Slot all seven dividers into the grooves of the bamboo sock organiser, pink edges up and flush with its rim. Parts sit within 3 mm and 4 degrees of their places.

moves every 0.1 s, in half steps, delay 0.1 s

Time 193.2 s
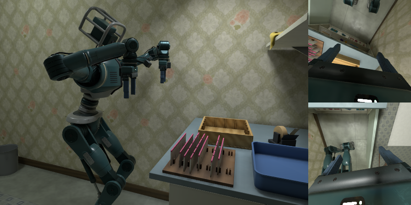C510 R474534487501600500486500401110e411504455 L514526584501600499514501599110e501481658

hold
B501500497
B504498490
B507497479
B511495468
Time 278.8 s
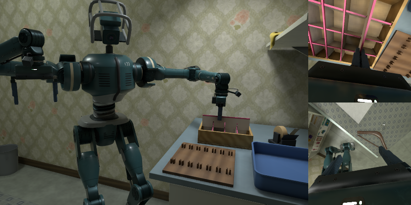C510 R396534438500600499414500449110e331504467 L589570527500600498469498405003e564514599

L501536502
L500540500
L500542500
L500538500
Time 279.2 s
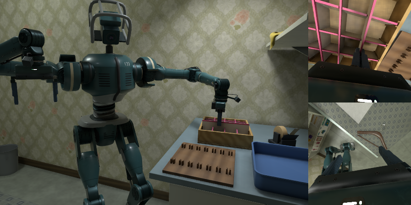C510 R396534438500600499414500449110e331504467 L589578527500600498468498405003e564515599

L501534502
L501524502
L501516502
hold
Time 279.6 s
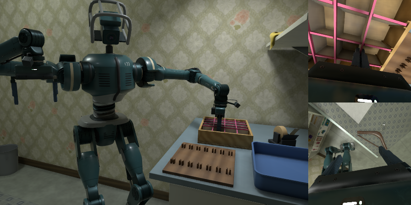C510 R396534438500600499414500449110e331504467 L589585527500600498469498405003e564516598

L501502502
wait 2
L501500502500500500540
L501500502500500500540
L501500502500498500540
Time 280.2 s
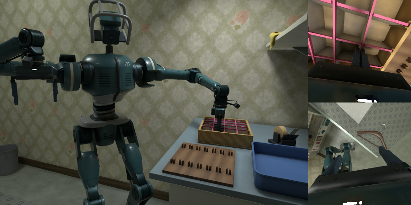C510 R396534438500600499414500449110e331504467 L589586527500600498468498405008e564516598

hold
L499500498
hold
hold
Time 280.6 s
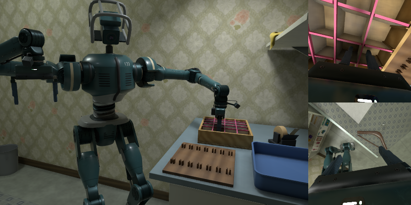C510 R396534438500600499414500449110e331504467 L589586527500600498469498405039e564516598

hold
L500490500
L500474500
L500454500
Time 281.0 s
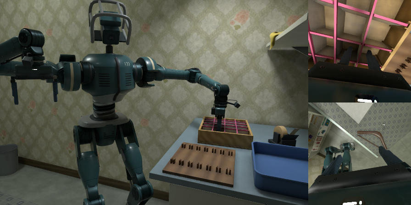C510 R396534438500600499414500449110e331504467 L589584527500600498469498405043e564516598

L498436501
L495424502
L486418504
L475418509500500500500
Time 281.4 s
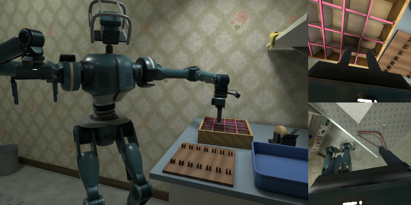C510 R396534438500600499414500449110e331504467 L588570527500600498469498405043e564514600

L465422515
L460428519
L459434516
L464448513
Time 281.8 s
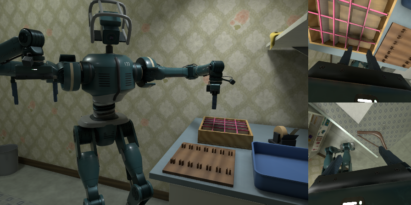C510 R396534438500600499414500449110e331504467 L580553531501600498469498405043e562511604

L473462512
L484476507
L493490503
hold
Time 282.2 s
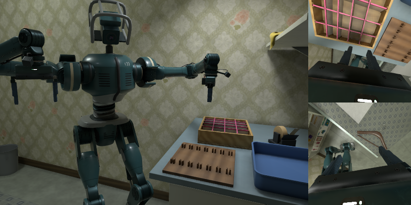C510 R396534438500600499414500449110e331504467 L575546533501600498469498405043e561510606

hold
hold
hold
hold
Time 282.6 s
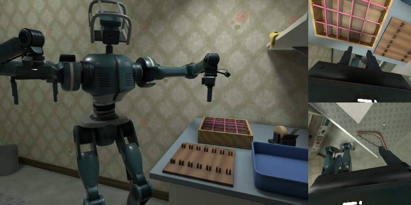C510 R396534438500600499414500449110e331504467 L575546533500600498469498405043e561510606

hold
hold
hold
hold
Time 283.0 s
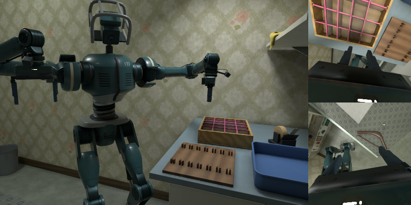C510 R396534438500600499414500449110e331504467 L575546533500600498469498405043e561510606

done
